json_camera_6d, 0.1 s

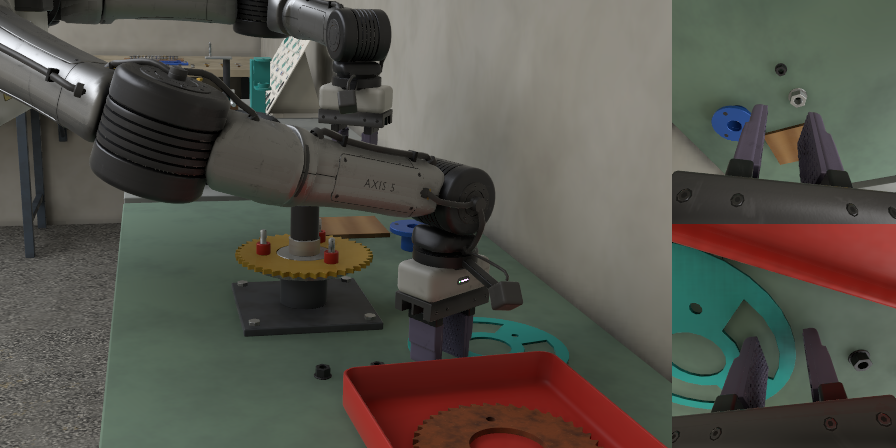R 114 137 1001, -2 96 27, -75 16 -64, 34. L 26 -96 1310, -3 96 27, -95 -11 30, 30. Base. Camera 418, 3 -96 -27
{"right": {"position": [0.114, 0.137, 1.001], "rotation": [0.663, 0.216, -0.717, -0.748, 0.160, -0.644], "gripper": 0.034}, "left": {"position": [0.026, -0.096, 1.310], "rotation": [-0.319, 0.246, -0.915, -0.947, -0.110, 0.301], "gripper": 0.030}, "base": [0.000, 0.000, 0.000]}

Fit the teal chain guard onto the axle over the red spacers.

{"right": {"position": [0.114, 0.146, 1.004], "rotation": [0.663, 0.215, -0.717, -0.749, 0.161, -0.643], "gripper": 0.034}, "left": {"position": [0.026, -0.096, 1.310], "rotation": [-0.319, 0.246, -0.915, -0.947, -0.110, 0.301], "gripper": 0.030}, "base": [0.000, 0.000, 0.000]}
